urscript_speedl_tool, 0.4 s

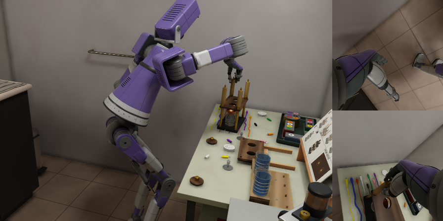R 442 501 1832, 0 100 0, 92 0 40, 20, tips 15 29 125, 23 64 125, 6 64 126, -10 40 66. L -199 1027 1923, -25 59 -76, -7 -80 -60, 96, tips 15 12 123, 21 -106 124, 4 -106 125, -13 -107 122. Base. Camera 1512, 2 37 93, 100 -5 0

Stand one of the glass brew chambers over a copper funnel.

speedl(in_tool([0.000, 0.001, -0.001, 0.00, 0.00, 0.00]), a=5) # right
rq_move(250) # right
set_thumb([0.005, 0.055, -0.020]) # right
set_index([-0.002, -0.020, -0.007]) # right
set_middle([-0.002, -0.028, -0.010]) # right
set_ring([0.000, 0.001, -0.010]) # right
speedl(in_tool([0.000, 0.000, 0.000, 0.00, 0.00, 0.00]), a=5) # left
rq_move(0) # left
set_thumb([0.000, 0.000, 0.000]) # left
set_index([0.000, 0.000, 0.000]) # left
set_middle([0.000, 0.000, 0.000]) # left
set_ring([0.000, 0.000, 0.000]) # left
set_base([0.000, 0.000, 0.000])
